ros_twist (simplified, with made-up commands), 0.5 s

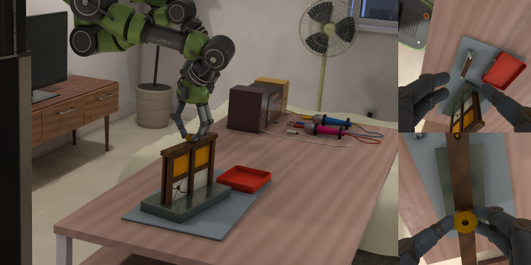R 640 -40 204, 3 1 -100, 100 -6 3, 22, tips 0 -21 144, 12 19 146, -12 18 145. L 501 243 263, 8 -19 -98, 92 39 0, 39, tips 0 29 146, 12 -27 147, -12 -27 147. Base. Camera 1441 -1504 700, -45 85 -28, 87 48 6

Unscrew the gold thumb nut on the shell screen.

right_twist: {linear: {x: 0.001, y: -0.001, z: 0.000}, angular: {x: -0.01, y: 0.00, z: 1.94}}
right_gripper: {position: 0.007}
right_thumb: {thumb_x: 0.000, thumb_y: 0.000, thumb_z: 0.000}
right_index: {index_x: 0.000, index_y: 0.000, index_z: 0.000}
right_middle: {middle_x: 0.000, middle_y: 0.000, middle_z: 0.000}
left_twist: {linear: {x: 0.000, y: 0.000, z: 0.000}, angular: {x: 0.00, y: 0.00, z: 0.00}}
left_gripper: {position: 0.040}
left_thumb: {thumb_x: 0.000, thumb_y: 0.000, thumb_z: 0.000}
left_index: {index_x: 0.000, index_y: 0.000, index_z: 0.000}
left_middle: {middle_x: 0.000, middle_y: 0.000, middle_z: 0.000}
cmd_vel: {linear: {x: 0.000, y: 0.000}, angular: {z: 0.000}}
